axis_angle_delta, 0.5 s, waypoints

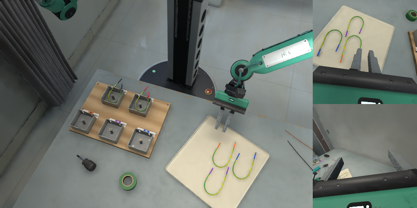R 584 -181 536, 66 75 -7, 75 -66 -2, 110. L 453 372 100, 76 2 -65, 3 -100 0, 16. Camera 873 369 915, -43 -26 -86, -45 89 -5

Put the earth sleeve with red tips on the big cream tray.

right position: 0.0 -0.1 0.0
left position: -4.8 -17.7 0.8; rotation: 0.00 0.13 -0.99 1.0
